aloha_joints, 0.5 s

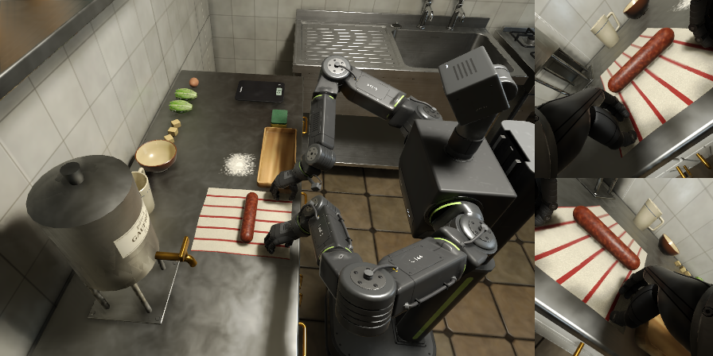R joints 108 31 -119 125 -128 70 -75, 468 -67 919, 0 0 -100, 100 1 0, 30, tips 13 18 105, 18 61 105, 3 61 105, -10 61 102, -23 63 92. L joints 108 40 -120 128 50 -69 100, 467 111 918, 0 0 -100, -100 0 0, 25, tips 13 -21 104, 17 -58 105, 3 -60 105, -11 -61 102, -23 -63 92. Torso joints 683. Base. Camera 465 654 1759, 6 -69 -72, -100 -10 1
[1.881, 0.701, -2.087, 2.240, 0.870, -1.212, 1.746, 0.31, 0.013, -0.021, 0.104, 0.017, -0.058, 0.105, 0.003, -0.060, 0.105, -0.011, -0.061, 0.102, -0.023, -0.063, 0.092, 1.889, 0.540, -2.077, 2.179, -2.225, 1.220, -1.316, 0.38, 0.013, 0.018, 0.105, 0.018, 0.061, 0.105, 0.003, 0.061, 0.105, -0.010, 0.061, 0.102, -0.023, 0.063, 0.092, 0.683, 0.000, 0.000, 0.000]

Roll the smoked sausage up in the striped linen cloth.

[1.866, 0.689, -2.112, 2.227, 0.839, -1.194, 1.766, 0.38, 0.013, -0.018, 0.104, 0.017, -0.061, 0.105, 0.003, -0.061, 0.106, -0.011, -0.061, 0.102, -0.023, -0.063, 0.092, 1.864, 0.535, -2.089, 2.167, -2.255, 1.212, -1.307, 0.38, 0.013, 0.018, 0.104, 0.018, 0.061, 0.105, 0.003, 0.060, 0.105, -0.010, 0.062, 0.102, -0.023, 0.063, 0.092, 0.684, 0.000, 0.000, 0.000]
